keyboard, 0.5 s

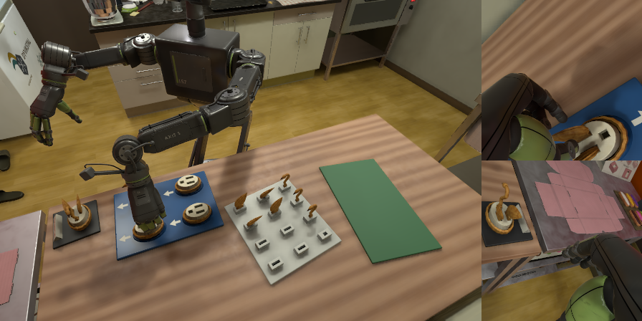R -553 531 615, 0 100 -1, -38 -1 -92, 96, tips 15 -12 123, 21 106 124, 4 106 125, -13 107 122, -28 104 102. L -249 640 357, -5 99 13, -37 -14 92, 12, tips 15 -28 125, 15 -66 126, 6 -43 74, -10 -40 66, -22 -39 59. Base. Camera 728, 1 73 68, 100 -2 0

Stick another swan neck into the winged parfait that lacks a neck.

R> d1 L> d94 r39 w13 k1 q1
